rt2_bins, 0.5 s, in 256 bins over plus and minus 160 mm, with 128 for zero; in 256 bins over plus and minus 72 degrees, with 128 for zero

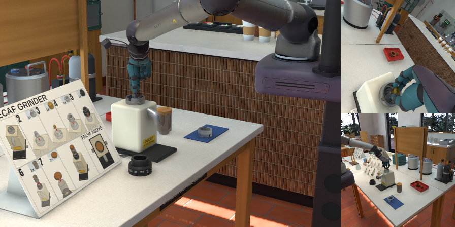R 569 74 218, 0 0 -100, 44 -90 0, 12, tips 15 32 124, 24 60 125, 6 59 125, -10 40 60, -21 39 55. Base. Camera -216 1616 675, 37 -88 -30, -92 -39 1

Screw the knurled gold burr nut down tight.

0 128 128 127 128 128 27 255 128 128 128 128 128 128 128 128 128 128 129 127 127 129 126 128 128 128
